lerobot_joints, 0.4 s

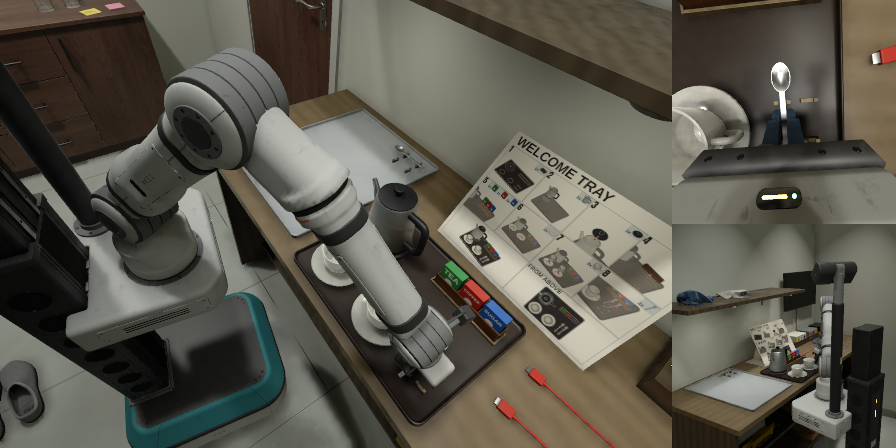R joints 51 39 100 31 35 94, 480 -417 22, 33 6 -94, 18 -98 1, 8. Torso joints 410. Base. Camera 200 -547 682, 30 58 -76, 91 -40 6
{"j1.pos": 51.1, "j2.pos": 39.0, "j3.pos": 100.1, "j4.pos": 30.7, "j5.pos": 34.9, "j6.pos": 93.8, "grip.pos": 7, "t1.pos": 410.5, "forward.pos": 0.0, "left.pos": 0.0, "turn_left.pos": 0.0}

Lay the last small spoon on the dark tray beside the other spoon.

{"j1.pos": 51.1, "j2.pos": 39.1, "j3.pos": 100.1, "j4.pos": 30.7, "j5.pos": 34.9, "j6.pos": 93.8, "grip.pos": 22, "t1.pos": 410.4, "forward.pos": 0.2, "left.pos": 0.0, "turn_left.pos": 0.0}
